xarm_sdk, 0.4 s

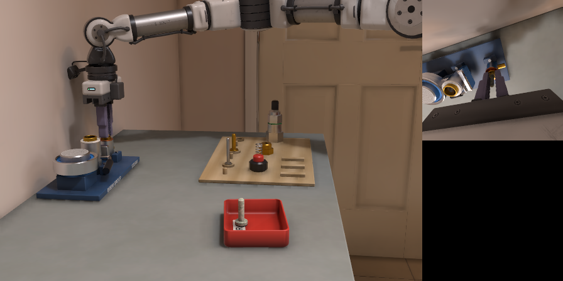R 901 -34 84, 1 1 -100, -6 -100 -1, 13. Base. Camera 474 1038 360, 16 -95 -26, -99 -16 -2
arm.set_servo_cartesian([901.0, -34.1, 84.1, -179.6, -0.3, -3.5])
arm.set_gripper_position(98)
base.move(0.0, 0.0, 0.0)

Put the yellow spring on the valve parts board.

arm.set_servo_cartesian([900.7, -33.7, 137.8, -179.6, -0.3, -3.5])
arm.set_gripper_position(0)
